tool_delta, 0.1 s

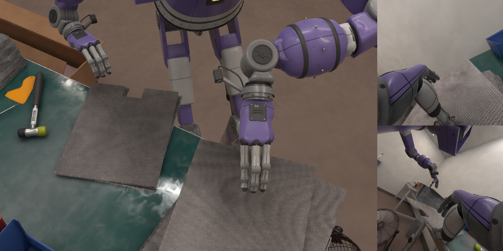R -249 882 900, 39 70 -59, 39 -71 -58, 39, tips 14 20 123, 21 76 125, 4 72 125, -13 71 121. L 110 743 478, -3 91 -42, 6 42 90, 96, tips 15 12 123, 21 -106 124, 4 -106 125, -13 -107 122. Camera 924, -1 78 62, 100 1 0

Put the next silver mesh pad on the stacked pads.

R506527494491500500495t500502502i500495500m500499500r500501501 L507503499500500500500t500501500
